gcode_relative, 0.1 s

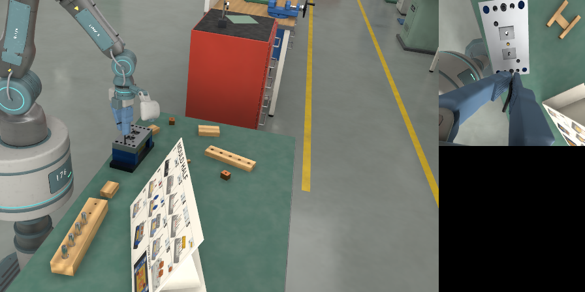R 368 90 149, 1 -2 -100, 90 -43 2, 4. Base. Camera 906 -1093 924, -14 83 -53, 97 23 11

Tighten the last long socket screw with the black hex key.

G91 G1 X-0.1 Y0.3 Z0.9 A-0.1 B0.0 C5.5 S0.0
